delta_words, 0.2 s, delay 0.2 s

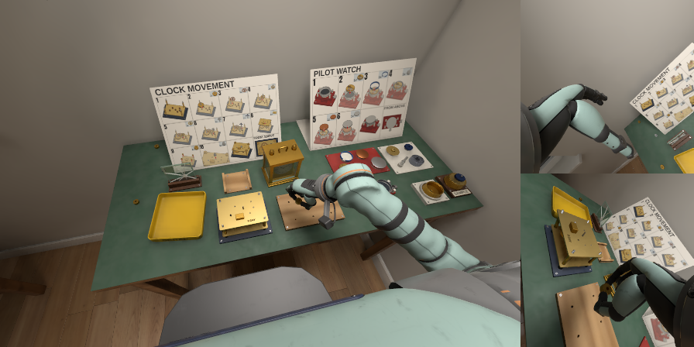R 109 526 279, 1 100 0, -72 0 69, 6, tips 15 25 90, 15 51 91, 6 37 53. L -300 87 409, 0 100 0, 21 0 -98, 81, tips 13 10 103, 18 -89 104, 3 -90 105. Base. Head -12 53. Camera 652, 0 81 58, 100 0 0

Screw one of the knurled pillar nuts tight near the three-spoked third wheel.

R left 76 down 4 near 23 ccw 5 close 6t501505498i501494497m500500500 L left 1 tipaway 0 B500500500
